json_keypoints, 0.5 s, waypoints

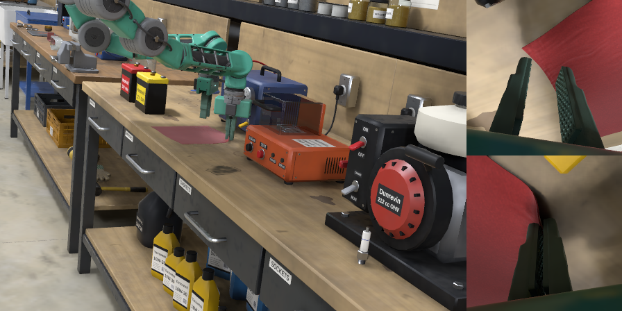R 511 -57 -4, 1 0 -100, 83 -56 1, 3. L 493 115 33, 0 0 -100, -62 -78 0, 27. Base. Camera -396 -1895 486, 44 86 -25, 90 -42 12
{"right": {"points": [510.1, -56.5, 115.6, 501.8, -50.4, -4.5, 520.5, -63.1, -4.3]}, "left": {"points": [492.8, 114.9, 152.7, 478.4, 96.3, 32.7, 507.9, 133.4, 32.8]}, "base": [0.0, 0.0, 0.000]}

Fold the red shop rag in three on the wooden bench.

{"right": {"points": [503.2, -58.1, 105.0, 493.0, -51.3, -15.0, 513.8, -65.4, -14.9]}, "left": {"points": [491.8, 118.9, 158.0, 470.6, 92.8, 38.1, 512.9, 144.9, 38.0]}, "base": [0.4, -0.2, 0.001]}
